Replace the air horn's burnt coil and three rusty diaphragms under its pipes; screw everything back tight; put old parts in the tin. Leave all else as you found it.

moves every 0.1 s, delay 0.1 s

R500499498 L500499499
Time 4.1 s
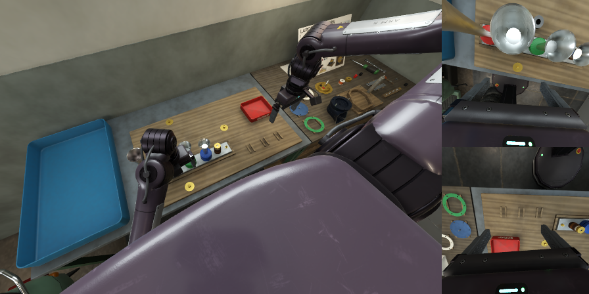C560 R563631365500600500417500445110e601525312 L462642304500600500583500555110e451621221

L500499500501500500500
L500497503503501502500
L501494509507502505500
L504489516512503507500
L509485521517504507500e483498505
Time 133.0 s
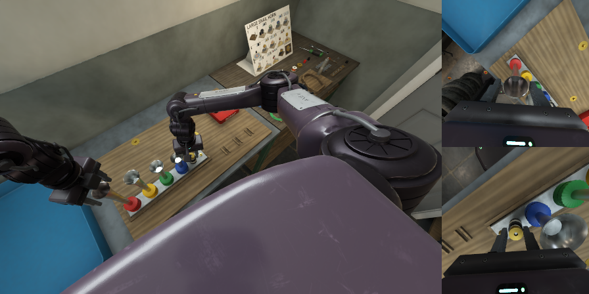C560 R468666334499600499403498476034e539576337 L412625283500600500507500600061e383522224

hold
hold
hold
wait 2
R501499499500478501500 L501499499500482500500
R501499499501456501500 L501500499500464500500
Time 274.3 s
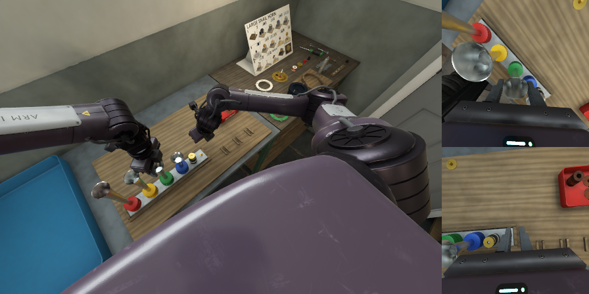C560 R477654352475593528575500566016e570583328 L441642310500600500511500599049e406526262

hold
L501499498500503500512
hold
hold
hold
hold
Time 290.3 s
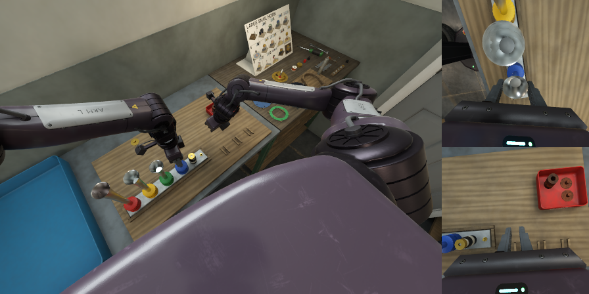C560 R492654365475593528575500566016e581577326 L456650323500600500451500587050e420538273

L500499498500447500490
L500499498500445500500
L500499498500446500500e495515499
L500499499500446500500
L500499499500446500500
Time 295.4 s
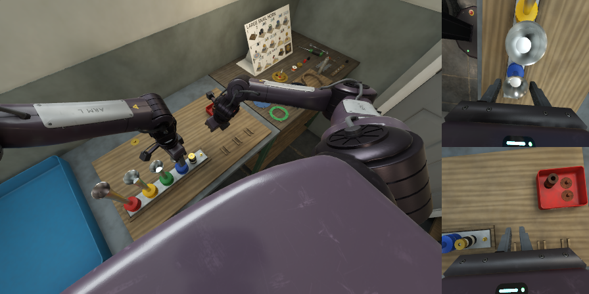C560 R492654365475593528575500566016e581577326 L456650323500600500435500576062e421536273

L500499499500505500460
L500499498500477500490
L500499498500455500490
L500499499500447500490
L500499499500446500500
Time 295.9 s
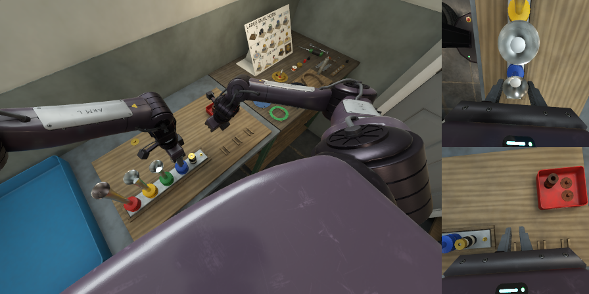C560 R492654365475593528575500566016e581577326 L456650323500600499436500577051e418540273

L500499499501446500500
L500499499501446500500e495514498
L500499499501446500500
L499499499500445500500
L499499499500445500500
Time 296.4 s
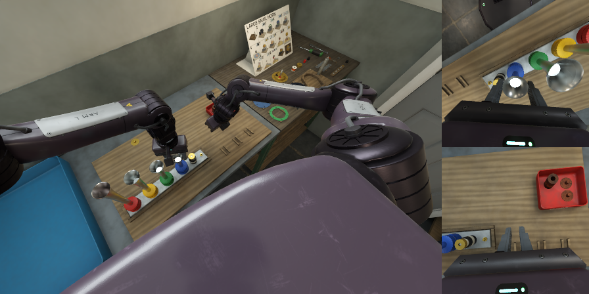C560 R492654365475593528575500566016e581577326 L456650323500600500403500474051e414549271

L499499499500446500500e501507501
L499500499500446500500e501502500
L499500499500446500500e501501500
L499500498500446500500e503500503
L499500498500446501500e503497501
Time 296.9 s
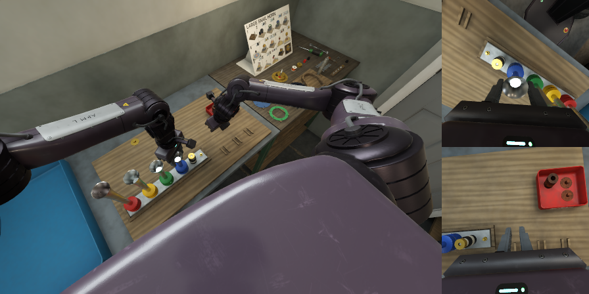C560 R492654365475593528575500566016e581577326 L456650323501600500475500403051e413553270

L499500498500446501500e502500500
L499500498500446500500
L499500498500446500500e500512499
L499500498500445500500e502504501
L499500498500445500500e503500502
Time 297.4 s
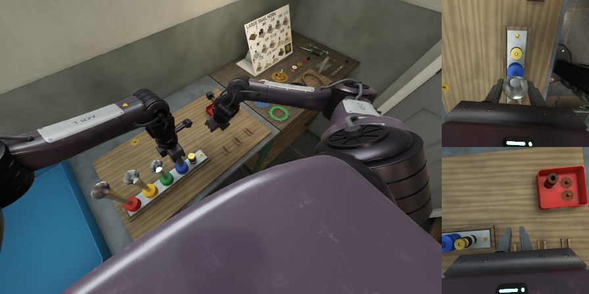C560 R492654365475593528575500566016e581577326 L456650323500600500571500429051e412555269

L499500498500446500500e502502501
L500500498500446500500e503501502
L500499498500450500500
L500495498500469500500e501502500
L499492498500489500500e501496501
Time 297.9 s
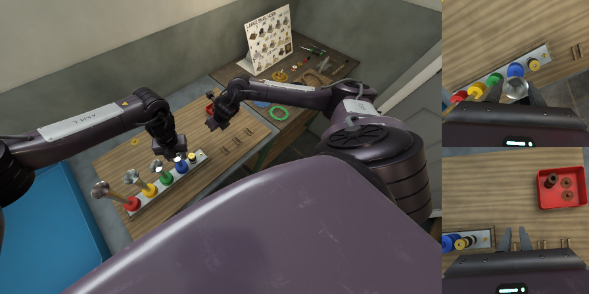C560 R492653365475593528575500566016e581576326 L456649323500600500599500515051e412556269

L499493498
hold
L501498498
hold
hold
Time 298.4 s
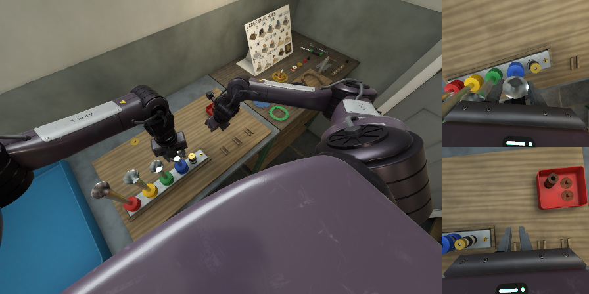C560 R492654365475593528575500566016e581577326 L456647323499600500594501533051e412555269

hold
R492501484502500502500 L499489499
R483503469504500503500 L497480500e499484500
R477505459505500504500 L485477504e498473500
R474505454506500506500 L471480509e495472498
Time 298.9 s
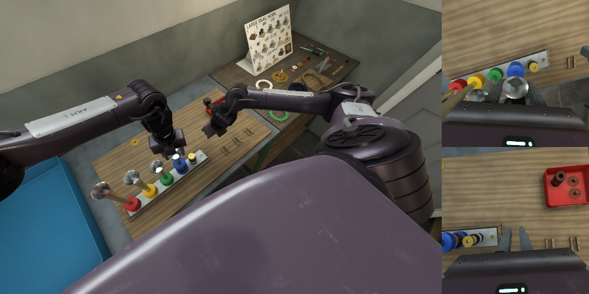C560 R488655358473591530575500566016e581578325 L456644323500600500595500533051e412552269

R473506452507500506500 L459489511e492483495
R472506453507500506500 L452498509e490493493
R471506453507500506500e487515497 L449502499
R473506453506500506500 L450502488
R476505456506500505500 L452500479
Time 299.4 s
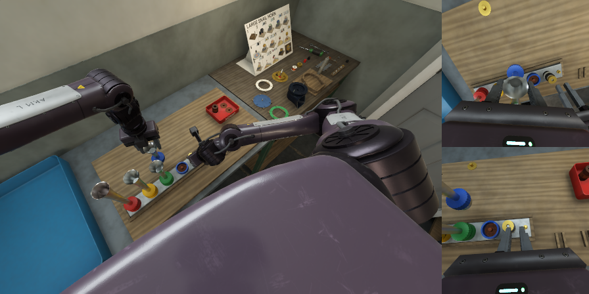C560 R473658333464583541575500566016e577587322 L433639328500600500595500533051e405542265

R479504462505500505500 L455500473
R485502473504500504500 L456499472
R491502483 L455498473
R496502491501500501500 L454496476e481494473
R499501495 L455495478e486492477
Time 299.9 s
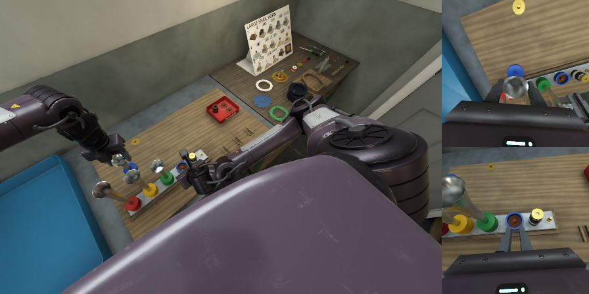C560 R464661316458577547575500567016e564589327 L405639314500600500595500533051e390541249

L463494483
L472495487
L484496493
hold
hold
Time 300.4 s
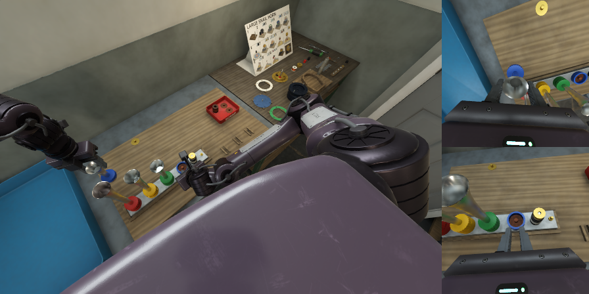C560 R463661316458577548575500566016e563589328 L389637307500600500595500533051e385539239

hold
hold
hold
R502499498
L502499499
hold
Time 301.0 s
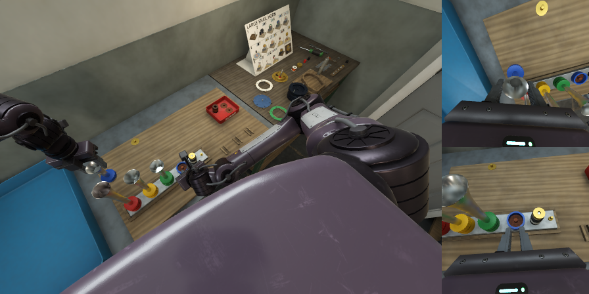C560 R464661315458577548575500566016e563588328 L389637307500600500595500533051e384539239

R501500499
hold
hold
R494505507
R486510516501500501500
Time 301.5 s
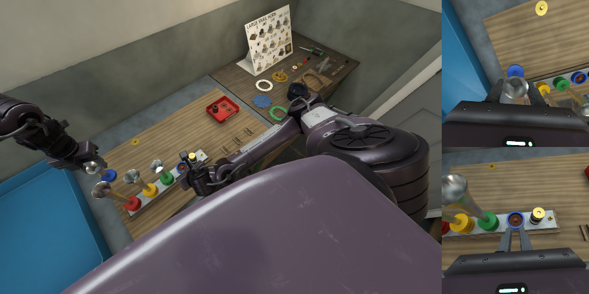C560 R463661316458577548575500567016e562588328 L389637307500600500595500533051e384539239

R485514517
R488514515
R493513509
R496511505
R498511502
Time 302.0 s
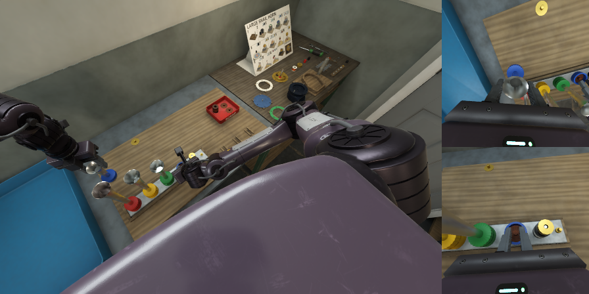C560 R457669324457576548575500566016e559592326 L390637307500600500595500533051e385539239

R499511501
R500507500
hold
R501499499
R501499499500500500484
hold
R501499499
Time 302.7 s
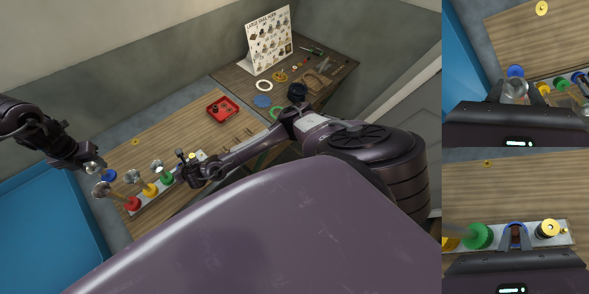C560 R456673325457576548575500566016e557594325 L389637307500600500595500533051e385539239

hold
hold
hold
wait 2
R501490499
R502480499
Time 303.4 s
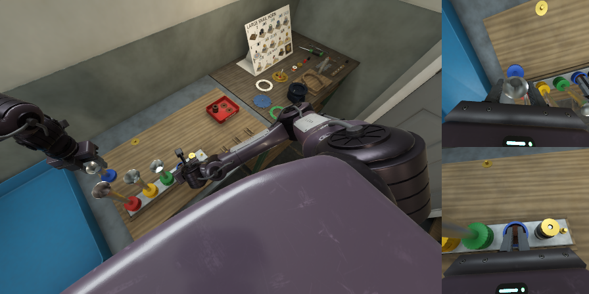C560 R456672325457577548575500566009e557594325 L390637307500600500595500533051e385539239

R507473501500497500500
R512470506500495500500
R513472522500494501500
R513479537500493500500
R517488544500493500500
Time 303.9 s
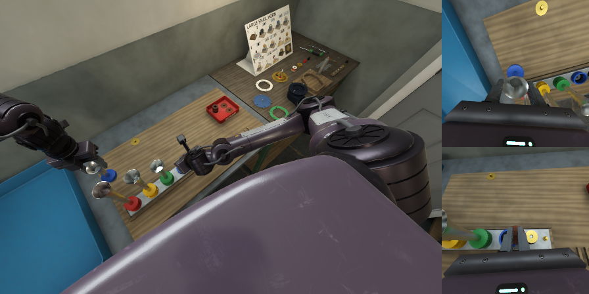C560 R460657332453576545569500572009e568588327 L389637307500600500595500533051e384539239

R520495546500493500500
R522500546500493500500
R524503545500493500500
R525504544500493500500
R525504543500493500500
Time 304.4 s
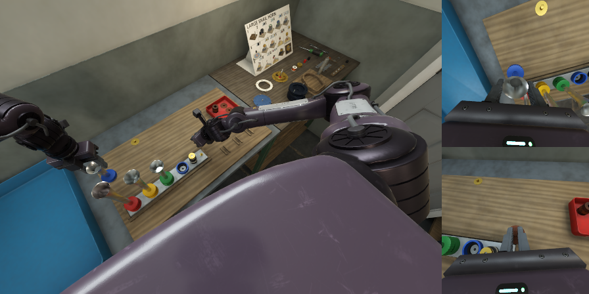C560 R470656355448577538560500580009e580577327 L389637307500600500595500533051e384539239

R524504543500493500500
R525505543500493500500
R525504543500493500500
R526503543501493500500
R526502542501493500500
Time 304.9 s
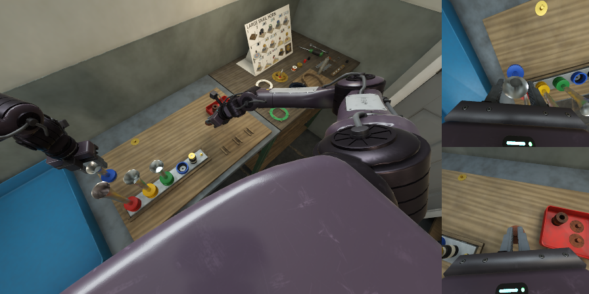C560 R485660382443577530547500588009e584572327 L389637307500600500595500533051e384539239

R526501542500493500500
R526503541500493500500
R525507539500493500500
R520512529500494500500
R513515517501496500500
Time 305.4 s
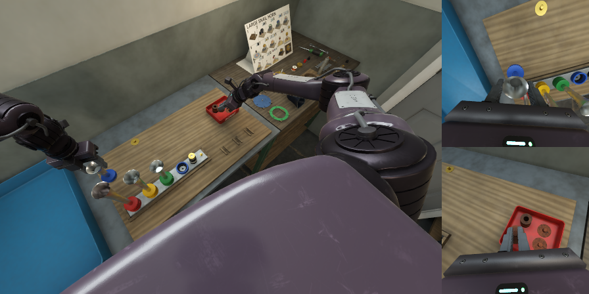C560 R500663406439576522534501594009e576572331 L389637307499600500595501533051e384539238

R506510507
R502502501
hold
hold
R500499498
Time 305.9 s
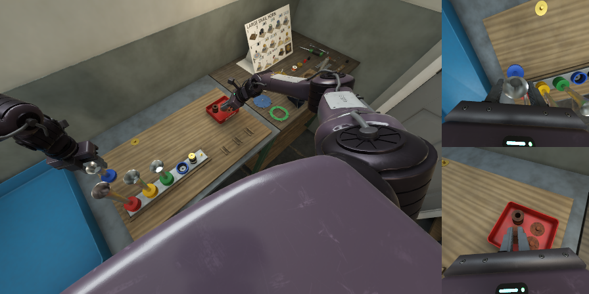C560 R502667409439576521532500595009e571574332 L389637307500600500595501533051e384539238

hold
R499499498
R499499498
R499499498
hold
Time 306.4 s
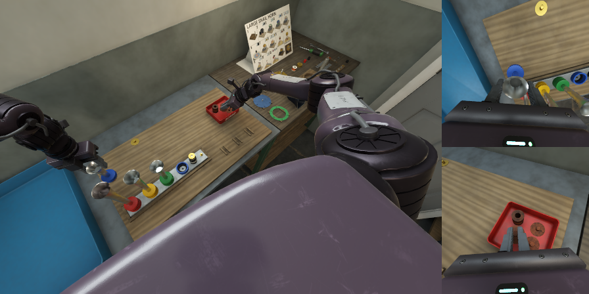C560 R502667409439576521532500595009e570575332 L389637307500600500595501533051e384539238

hold
R499509498499499500500
R498520497
R498524497500500499500
R500521497
R500511498501500500500
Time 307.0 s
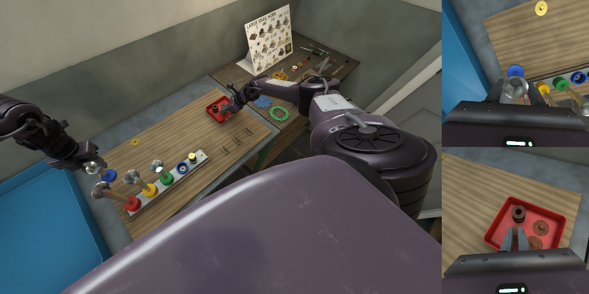C560 R501675409439577519531501595009e564579333 L389637307500600500595501533051e384539238

hold
hold
hold
hold
hold
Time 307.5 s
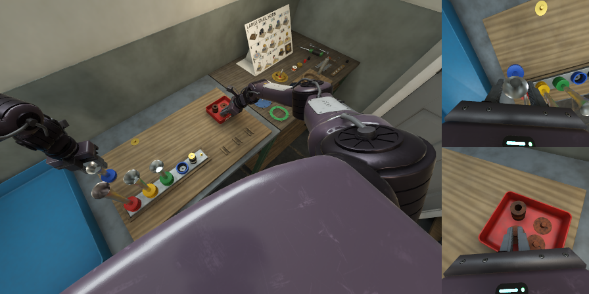C560 R501678409439577520531500595009e562580332 L390637307500600500595501533051e384539238

hold
R499497497
hold
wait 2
R500499498500500500515
R500499498
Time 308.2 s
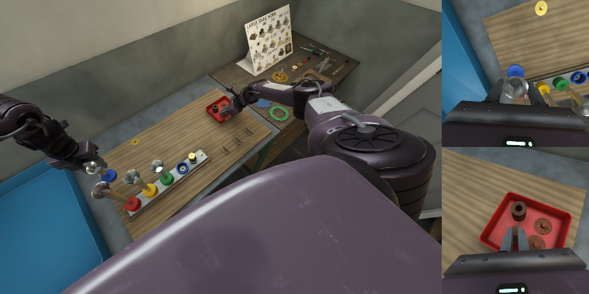C560 R501678409439577520531500595009e562580332 L389637307500600500595501533051e384539238

hold
hold
hold
hold
R500496498500500500503
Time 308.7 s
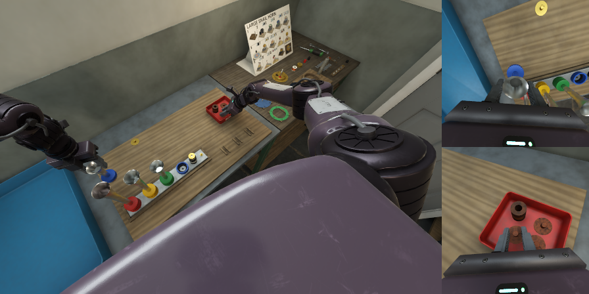C560 R501678409439577520531500595024e562580332 L389637307500600500595501533051e384539238

R499486497
R496474495
R484470489500501500500
R469471482
R460477477500501500500
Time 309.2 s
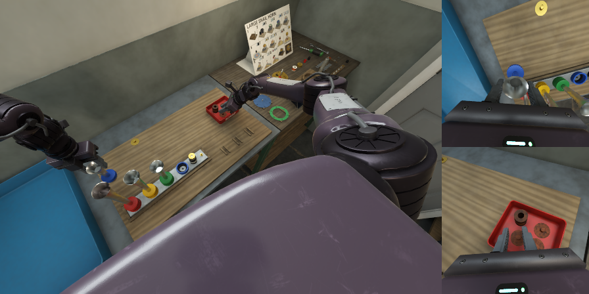C560 R498669407439577520532500595027e569576332 L389637307500600500595501533051e384539238

R456483477
R454486477500501500500
R453486478
R454486478500501500500
R454486478500501500500
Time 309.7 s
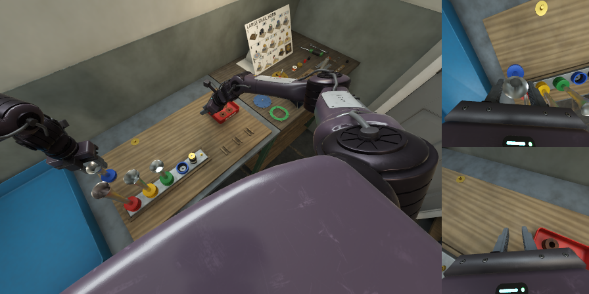C560 R477660396439577521533500594027e568575333 L389637307500600500595500533051e384539239

R454486478500501500500
R454486479500501500500
R454486479500501500500
R455487479
R455486480500501500500
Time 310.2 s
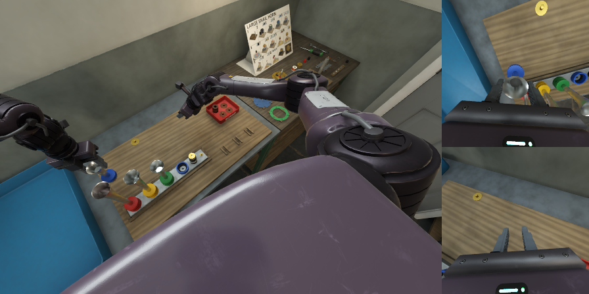C560 R448652384440577522535500594027e555577336 L390637307500600500595501533051e384539238

R455486479
R454486479500501500500
R455486479
R455486479501501500500
R455487479
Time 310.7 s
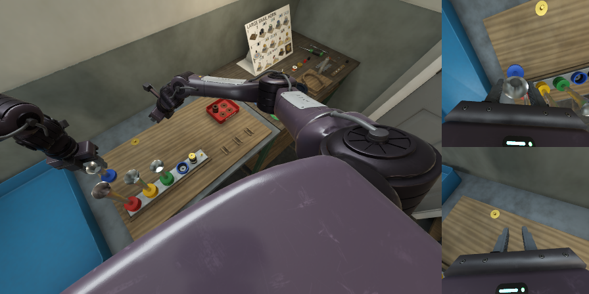C560 R422645373441577523537501593027e536577335 L390637307500600500595500533051e385539238

R456487479500501501500
R457486479500502501500
R465488483
R474490487
R488495493
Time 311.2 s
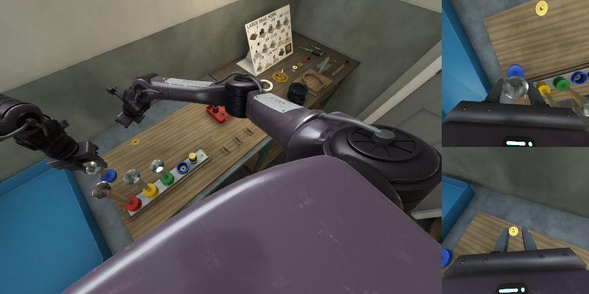C560 R398639362441577525539500592027e514575330 L390637307500600500595500533051e385539239

R498497497
hold
hold
hold
hold
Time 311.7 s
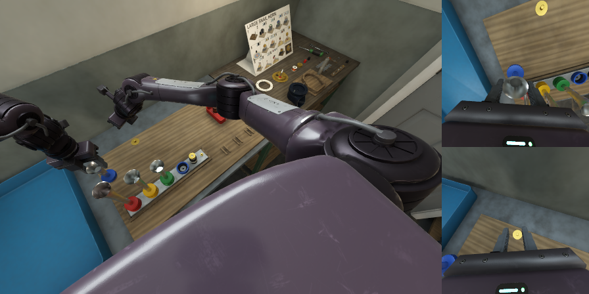C560 R394638361441577525539500592027e510574328 L390637307500600500595500533051e385538238

R503500499
R504500500
hold
hold
hold
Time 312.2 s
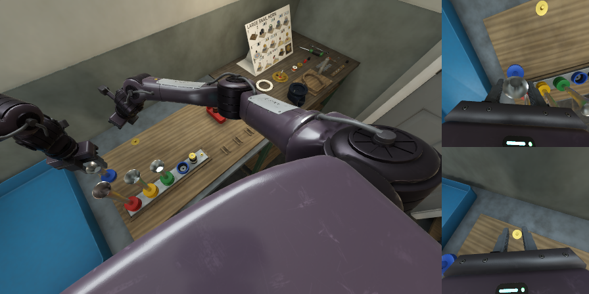C560 R395638361441577525539500592027e511574328 L390637307500600500595500533051e385539238

hold
R502499499
R502501499 L502498499
R502505499e495504498 Le502503503
R502508499e495508498 Le502506502
R502510499e495512498 Le502508501
R502513499e495514498 L501497500e502508501
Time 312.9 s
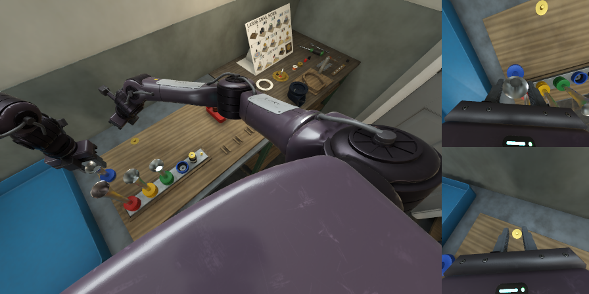C560 R395638361441577525539500592027e511574328 L390636307500600500595500533051e385538238

R502515499e495516498 Le502510501
R502516500e495517498 Le502510501
R502518499e495518498 Le502511501
R502519499e495519497 Le502511501
R502519499e495519497 Le503510502
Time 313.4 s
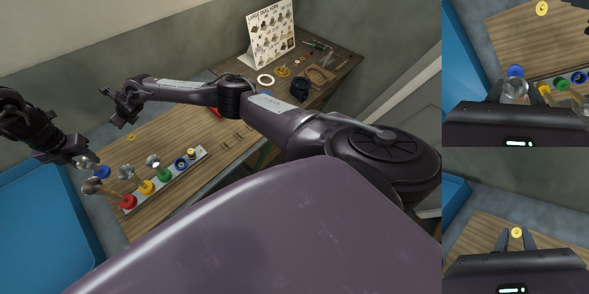C560 R395638361441577525539500592027e511574328 L390625307500600500595500533051e385533236

R502519499e495518497 Le503511502
R502518499e495518498 Le503511502
R502517499e496518498 Le503511502
R502515500e496517498 Le503511502
R502513500e496516499 Le503511502
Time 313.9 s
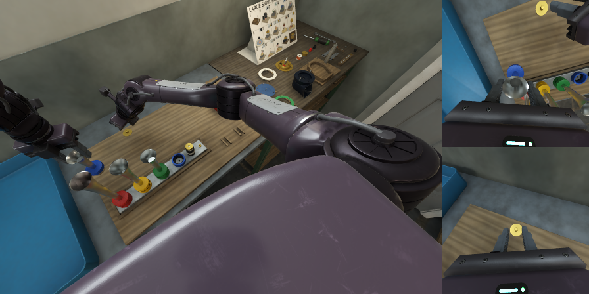C560 R395639361441577525539500592027e510574328 L390615307500600500595500533051e385528235

R502511499e496514499 L502500499e503510503
R502508499e496510498 Le503507503
R502505499e495506498 Le503504504
R502503499e495503498
Re495501498
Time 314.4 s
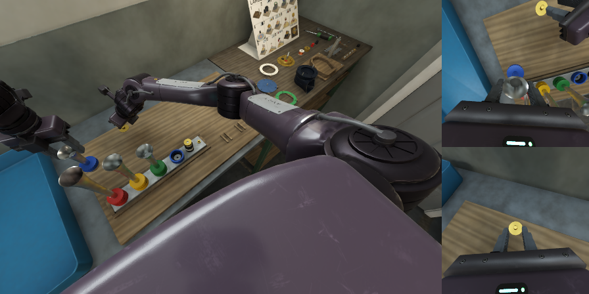C560 R395638361441577525539500592027e510574328 L390608307500600500595500533051e386525234

L501499500
hold
hold
hold
R495507502
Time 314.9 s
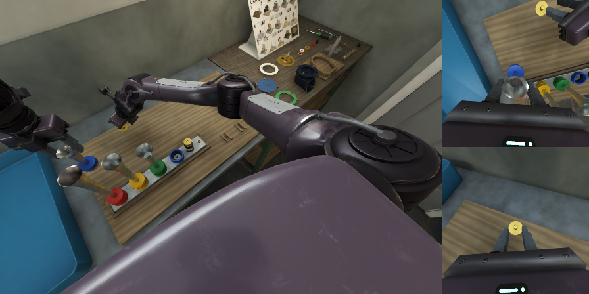C560 R395638361441577525539500592027e510573329 L390607307500600500595500533051e386525234

R489514504500501500500
R488517503
R491517502
R495515502
R499513501
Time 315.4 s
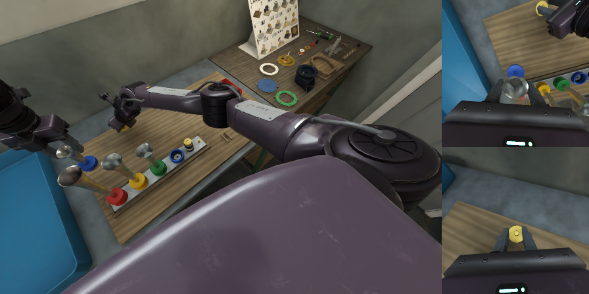C560 R389647363441577525540500592027e501574322 L390607307500600500595500533051e386525235

R502507500
hold
hold
R503498498500500500473
hold
hold
